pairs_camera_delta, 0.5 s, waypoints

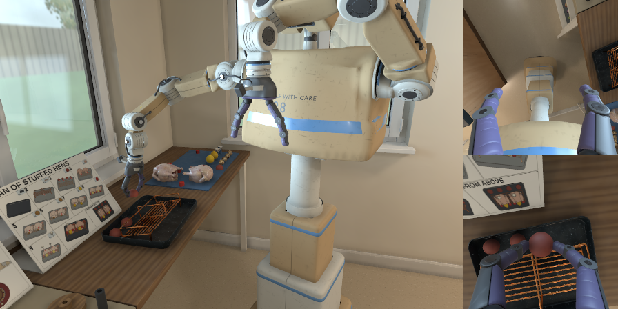R -411 155 1287, -19 89 41, 46 -29 84, 37, tips 0 -27 146, 0 27 146. L 68 -46 782, 3 95 32, -81 -16 56, 126, tips 0 75 146, 0 -74 147. Base. Camera 659, -3 -95 -32

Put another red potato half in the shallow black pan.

R: position x=+4 y=+67 z=+31 rotation rx=+0.1 ry=+0.5 rz=+0.1 grip=-15 thumb thumb_x=+0 thumb_y=+13 thumb_z=-4 index index_x=+0 index_y=-20 index_z=-6 | L: position x=+0 y=+0 z=+0 rotation rx=-0.1 ry=+0.0 rz=+0.0
